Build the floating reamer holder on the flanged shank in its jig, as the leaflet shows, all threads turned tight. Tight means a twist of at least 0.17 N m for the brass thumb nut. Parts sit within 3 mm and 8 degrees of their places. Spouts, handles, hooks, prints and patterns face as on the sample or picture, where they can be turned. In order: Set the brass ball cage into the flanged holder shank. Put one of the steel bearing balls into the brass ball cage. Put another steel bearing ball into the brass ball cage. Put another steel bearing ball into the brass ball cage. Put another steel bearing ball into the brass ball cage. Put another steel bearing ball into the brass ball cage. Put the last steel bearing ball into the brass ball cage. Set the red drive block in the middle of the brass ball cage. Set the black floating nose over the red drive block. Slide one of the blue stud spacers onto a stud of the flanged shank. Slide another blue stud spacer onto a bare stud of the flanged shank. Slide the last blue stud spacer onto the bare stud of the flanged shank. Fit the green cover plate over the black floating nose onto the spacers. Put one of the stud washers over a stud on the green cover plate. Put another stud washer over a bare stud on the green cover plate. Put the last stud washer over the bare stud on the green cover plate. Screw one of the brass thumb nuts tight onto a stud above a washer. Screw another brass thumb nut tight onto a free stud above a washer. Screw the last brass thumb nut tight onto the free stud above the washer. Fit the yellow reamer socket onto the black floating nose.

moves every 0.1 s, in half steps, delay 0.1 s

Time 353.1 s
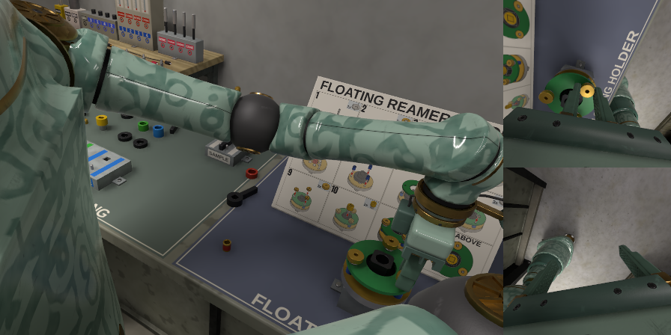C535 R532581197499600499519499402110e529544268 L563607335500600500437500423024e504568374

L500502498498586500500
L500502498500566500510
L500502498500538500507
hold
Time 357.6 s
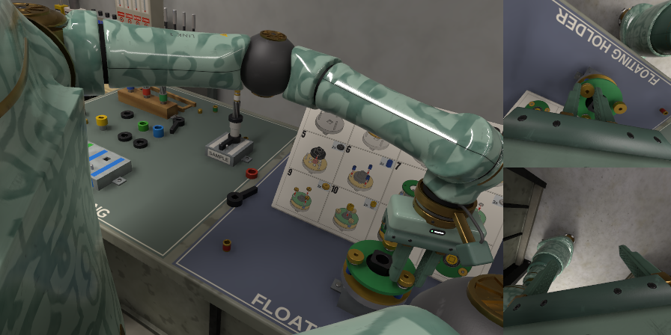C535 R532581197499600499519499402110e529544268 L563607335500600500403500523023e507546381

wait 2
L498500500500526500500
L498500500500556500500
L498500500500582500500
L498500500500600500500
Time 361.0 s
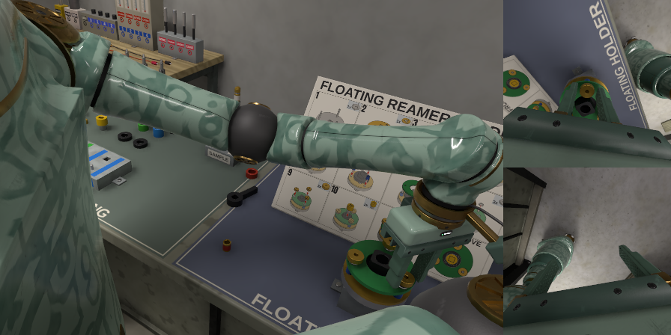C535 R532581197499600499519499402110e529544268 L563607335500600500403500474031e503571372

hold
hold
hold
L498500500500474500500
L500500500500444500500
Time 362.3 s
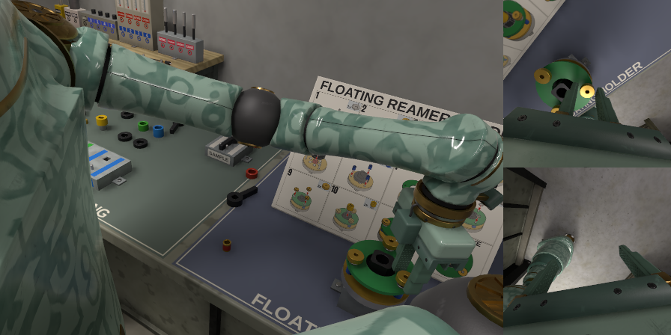C535 R532581197499600499519499402110e529544268 L563607335500600500527500404031e505565377

L498498500502392500500
L500500500500394500500
L500498500500394500500
L498498500500392500500
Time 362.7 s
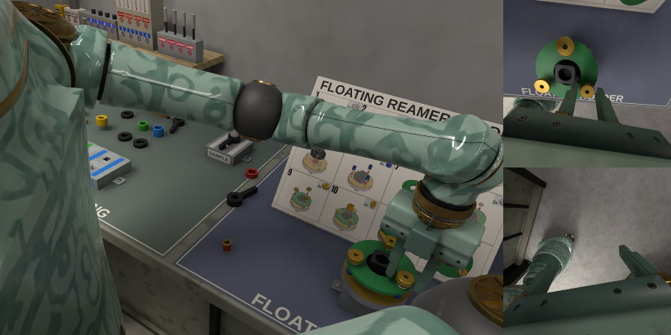C535 R532581197499600499519499402110e529544268 L563607335500600500588500453031e505562378

L498498500500390500500
L500498500500392500500
L500498500500394500500
L498500500500392500500
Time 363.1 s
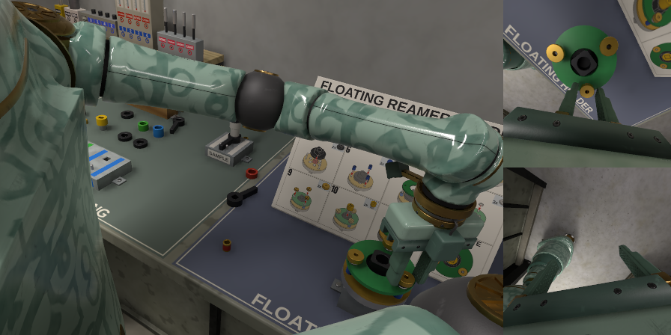C535 R532581197499600499519499402110e529544268 L563607335500600500595500532031e506559379

L498498500500392500500
L500498502500392500500
L500498502500392500500
L498498500500392502500
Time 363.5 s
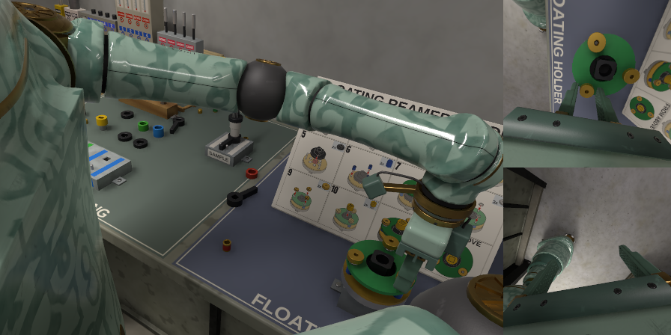C535 R532581197499600499519499402110e529544268 L563607335500600500541500591031e506555381

L498498500500392500500
L498498498500394500500
L500498500500392500500
L500498500500392500500
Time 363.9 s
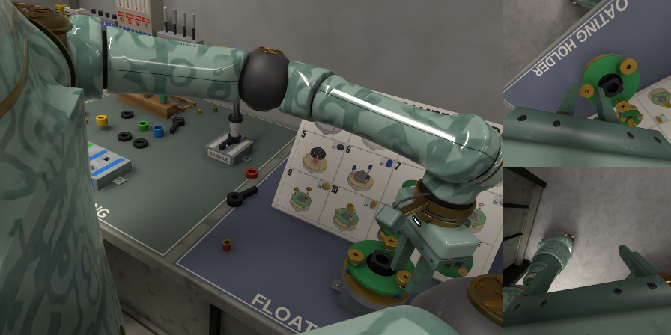C535 R532581197499600499519499402110e529544268 L563607335500600500462500592031e507551381

L500498500500392500500
L498498500500396500500
L498498500500412500500
L498500500500432500500
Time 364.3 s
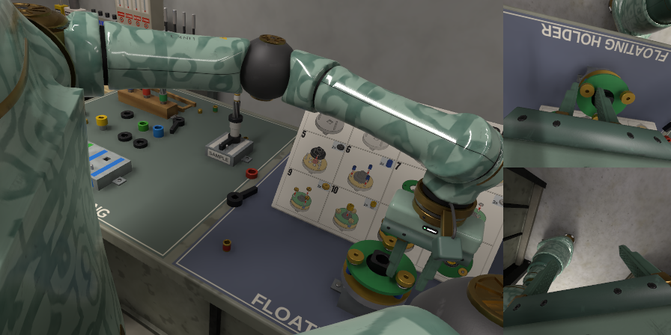C535 R532581197499600499519499402110e529544268 L563607335500600500412500547031e507547381

L500498500500460500500
hold
hold
L498500500500502500469
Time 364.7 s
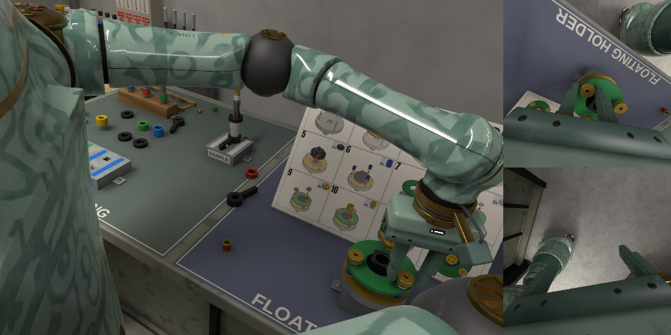C535 R532581197499600499519499402110e529544268 L563607335500600500403500524031e507545381

hold
hold
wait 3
L498500500500526500500
L498500500500556500500
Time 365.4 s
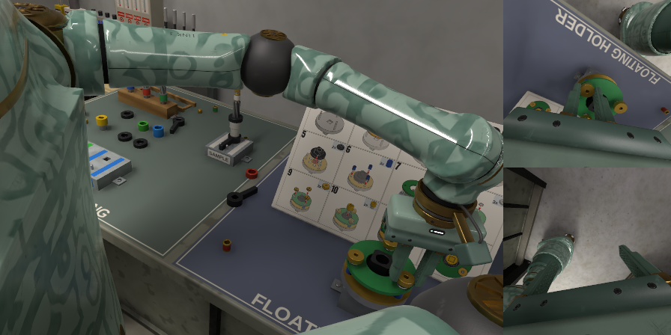C535 R532581197499600499519499402110e529544268 L563607335500600500404500527024e507546381

L498500500500582500500
L498500500498600500500
L498500500498608500500
L498500500500608500500
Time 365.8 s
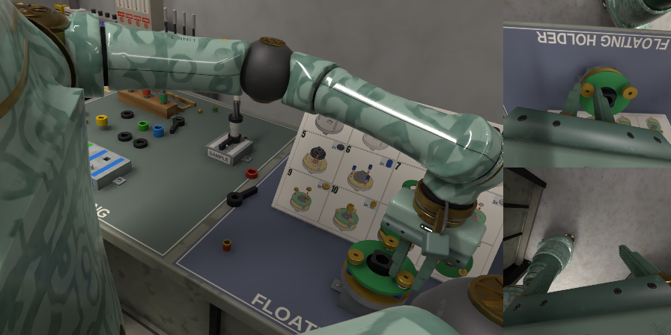C535 R532581197499600499519499402110e529544268 L563607335500600500440500580024e507550381

L498500500500608500500
L498500500500608500500
L498500500500608500500
L498500500500608500500
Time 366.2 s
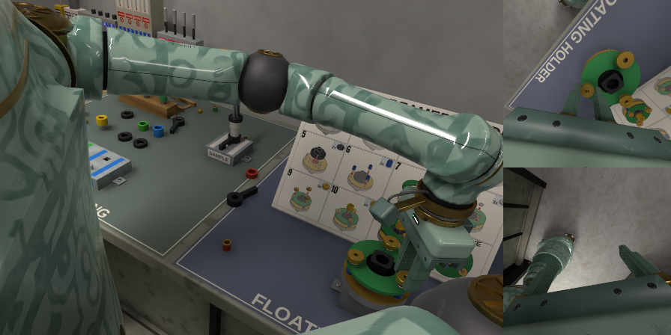C535 R532581197499600499519499402110e529544268 L563607335500600500517500598024e506554381

L498500502500608500500
L498500502500608500500
L498500502500608500500
L498500502500608500500
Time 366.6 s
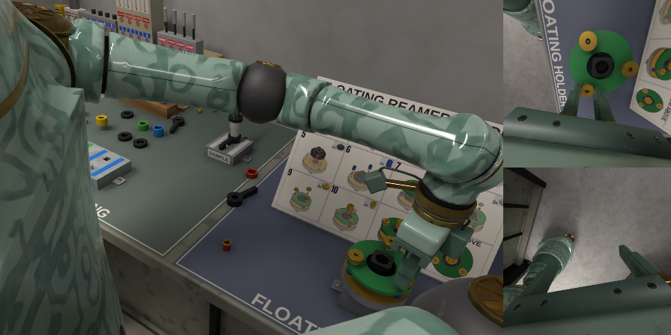C535 R532581196499600499519500402110e529544268 L563607335500600500578500563024e506557380

L498500502500608502500
L498500502500608500500
L498500502500608500500
L498500502500608500500
